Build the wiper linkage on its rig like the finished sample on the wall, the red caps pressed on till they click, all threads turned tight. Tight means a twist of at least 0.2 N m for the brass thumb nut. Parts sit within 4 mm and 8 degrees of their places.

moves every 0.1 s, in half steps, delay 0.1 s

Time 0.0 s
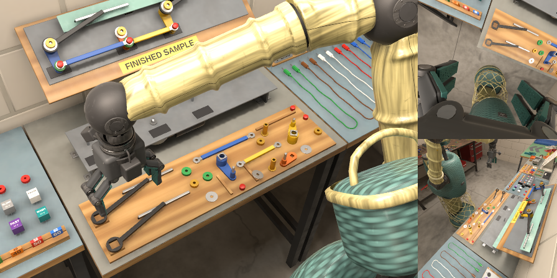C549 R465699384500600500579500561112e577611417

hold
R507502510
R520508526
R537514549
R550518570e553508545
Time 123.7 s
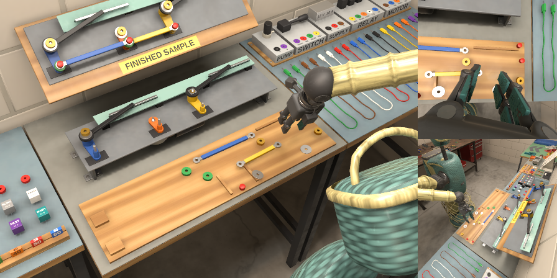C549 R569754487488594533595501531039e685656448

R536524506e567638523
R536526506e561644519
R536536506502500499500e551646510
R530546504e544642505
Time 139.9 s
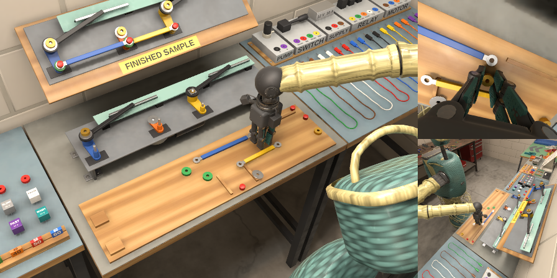C549 R547775490500600500579500562021e663684477

R480430500502494499500
R468434501500492500500
R454438501499492498500
R439444501499490498500
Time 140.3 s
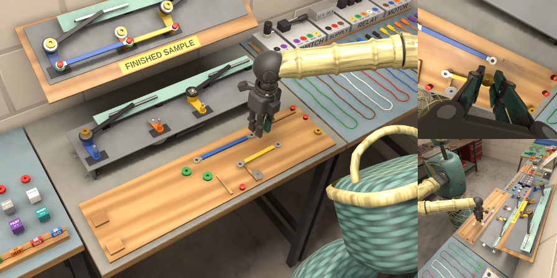C549 R542759491500600500576500565021e658676476

R426450500500490500500e432468510
R413458501501488502500e422472512
R405464503501486502500e411470511
R399470503500484500500e404474510
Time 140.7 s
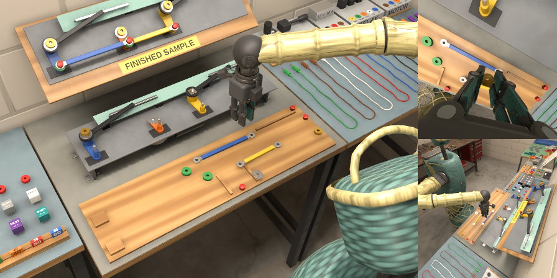C549 R528750491501600500571500570021e646671478

R398476501500484500500e400480507
R393480501501484502500e398486506
R393486501501484502500e399490503
R394490503501484502500e398496501
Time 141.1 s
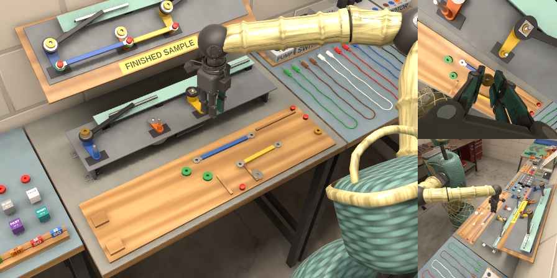C549 R506744492501600500562500578021e624666480

R392494504501486502500e398500497
R394496503503486501500e397504495
R396498502503488501500e398508492
R405506503501490502500e409514492
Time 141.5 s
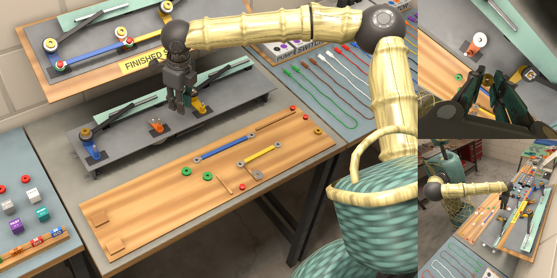C549 R483743493501600500553500585021e600666479

R420514502501494502500e424516492
R451526502501496502500e453518497
R479536503e479518503
R496534502e495514504
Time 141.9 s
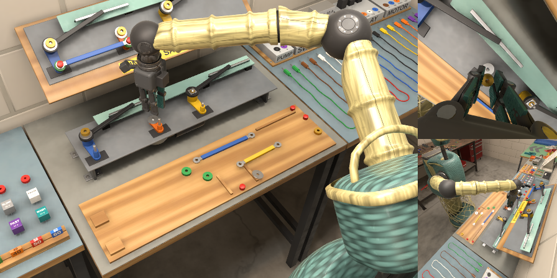C549 R466746493501600500548500588021e584669478

R503522501e500508504
R502516499e502508504
R499514498
R500510500
